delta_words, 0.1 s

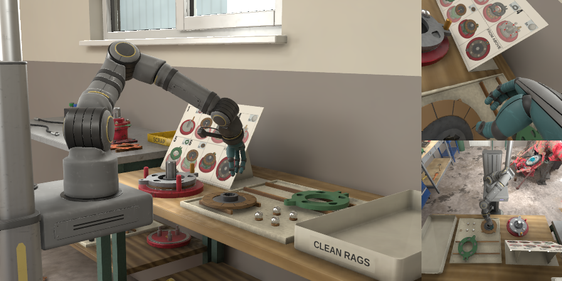R 74 357 1570, 0 100 1, 45 0 89, 30, tips 12 18 104, 20 60 105, 5 60 105. Base. Camera 460, 0 17 99, 100 0 0

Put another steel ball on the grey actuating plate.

R right 45 down 7 near 54 cw 6 open 1t500500500i500500500m500500500 B500500500
